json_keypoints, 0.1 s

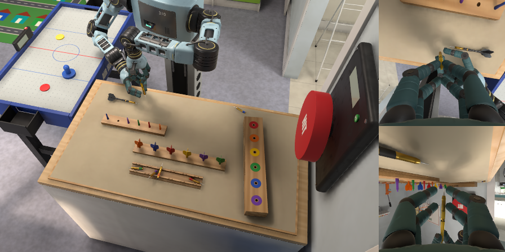R 369 48 80, 31 87 -38, -94 34 0, 14, tips 19 -16 131, 19 15 131, -19 15 131, -19 -15 131. L 359 50 165, -3 4 -100, 40 -91 -5, 1, tips 19 7 132, 19 -9 131, -19 -7 131, -19 5 131. Base. Camera 1106 706 1142, -51 -28 -81, -48 88 0
{"right": {"points": [331.3, -56.6, 126.2, 385.1, 41.9, 80.3, 352.8, 53.6, 80.3], "thumb": [18.6, -15.6, 130.8], "index": [18.6, 15.0, 130.8], "middle": [-18.6, 15.3, 130.8], "ring": [-18.6, -15.3, 130.9]}, "left": {"points": [361.7, 45.1, 284.9, 362.7, 40.3, 164.6, 354.4, 59.0, 165.5], "thumb": [19.0, 7.3, 131.8], "index": [18.6, -9.4, 131.2], "middle": [-18.6, -7.1, 130.5], "ring": [-18.6, 4.5, 130.5]}, "base": [0.0, 0.0, 0.000]}

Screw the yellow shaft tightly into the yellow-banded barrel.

{"right": {"points": [331.3, -56.6, 126.3, 386.2, 41.4, 80.3, 351.7, 53.9, 80.4], "thumb": [18.6, -15.6, 130.5], "index": [18.6, 15.6, 130.8], "middle": [-18.6, 16.2, 130.6], "ring": [-18.6, -16.8, 130.9]}, "left": {"points": [361.7, 45.1, 285.0, 362.6, 40.5, 164.7, 354.5, 58.8, 165.6], "thumb": [18.8, 0.4, 128.8], "index": [18.6, 2.8, 125.9], "middle": [-18.6, 1.5, 127.1], "ring": [-18.6, -4.1, 126.3]}, "base": [0.0, 0.1, 0.000]}
